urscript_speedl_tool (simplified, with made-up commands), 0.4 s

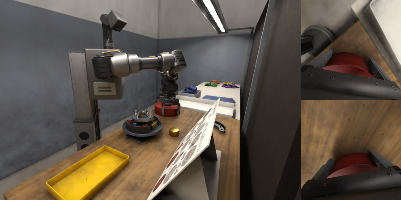R 162 397 1029, 0 100 0, -99 0 -13, 110. L 137 396 1230, -1 100 0, 99 1 12, 110. Base. Camera 425, 0 27 96, 100 -2 0

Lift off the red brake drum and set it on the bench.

right: speedl(in_tool([0.045, -0.002, -0.004, 0.00, 0.00, 0.00]), a=5)
right: rq_move(0)
left: speedl(in_tool([0.045, -0.001, -0.004, 0.00, 0.00, 0.00]), a=5)
left: rq_move(0)
set_base([0.000, 0.000, 0.000])
